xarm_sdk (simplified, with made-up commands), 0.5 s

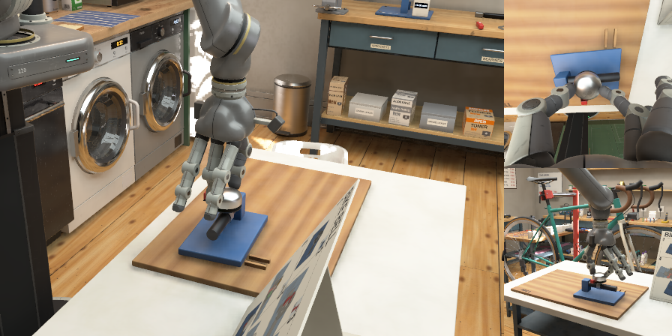R 622 67 984, 0 0 -100, 21 -98 0, 42, tips 0 -34 176, 30 117 163, 0 30 178, -30 117 163. Camera 1243 -713 1478, -53 74 -42, 80 60 4
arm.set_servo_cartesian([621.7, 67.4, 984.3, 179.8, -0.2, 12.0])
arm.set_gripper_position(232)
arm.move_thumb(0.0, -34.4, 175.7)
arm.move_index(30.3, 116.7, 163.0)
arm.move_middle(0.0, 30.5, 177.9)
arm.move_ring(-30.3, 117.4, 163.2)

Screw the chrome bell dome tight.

arm.set_servo_cartesian([619.4, 67.1, 982.2, 180.0, -0.2, -53.4])
arm.set_gripper_position(143)
arm.move_thumb(0.0, -29.3, 174.8)
arm.move_index(30.3, 116.8, 162.9)
arm.move_middle(0.0, 25.0, 176.0)
arm.move_ring(-30.3, 117.3, 163.3)
